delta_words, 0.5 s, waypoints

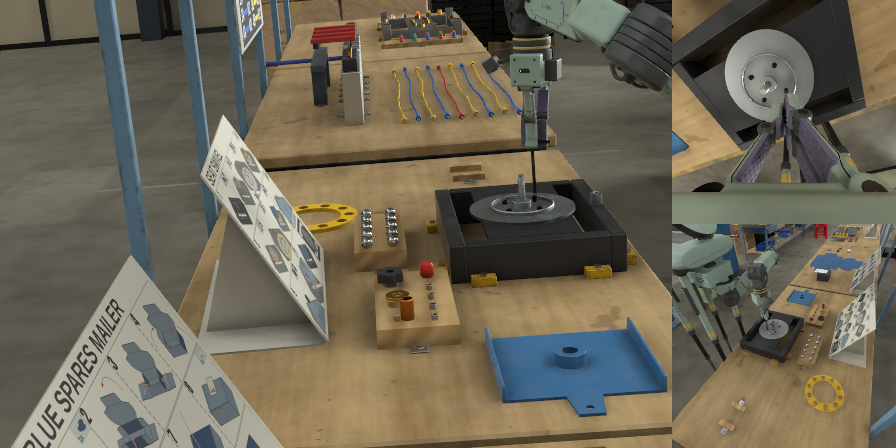R 303 431 1813, -3 100 -4, 45 5 89, 3. Base. Camera 614, -3 29 96, 100 9 0

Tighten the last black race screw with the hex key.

R away 8 ccw 64 close 3 B500500500
